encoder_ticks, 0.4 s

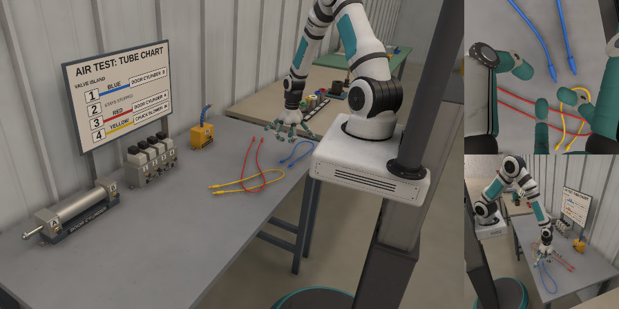R joints 43 37 119 0 23 -136, 383 -303 95, 0 0 -100, -5 100 0, 40, tips 0 -28 133, 112 -36 130, 16 22 132, -16 22 132, -112 -36 130. Torso joints 837. Base. Camera -3 1024 771, 38 -78 -49, -89 -45 3
2540,2470,3406,2048,2315,499,40,0,-28,133,112,-36,130,16,22,132,-16,22,132,-112,-36,130,837,0,0,2048

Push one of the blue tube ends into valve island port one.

2536,2508,3397,2047,2286,480,40,0,-28,133,113,-37,129,16,23,132,-16,23,132,-113,-37,129,837,0,0,2048
